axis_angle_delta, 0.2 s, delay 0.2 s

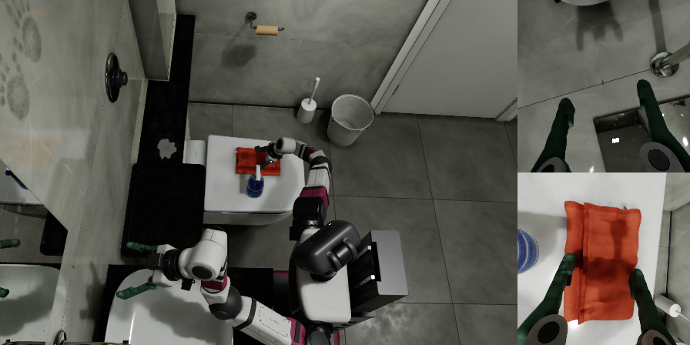R 172 -644 51, 40 -14 -90, -20 -98 7, 86. L 560 54 785, 87 -1 -50, 4 100 4, 100. Camera 354 290 1811, -9 -44 -89, -100 0 10

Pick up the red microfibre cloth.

right position: 0.1 0.0 -2.7; rotation: -0.36 0.88 -0.32 0.2
left position: 0.0 0.0 0.0
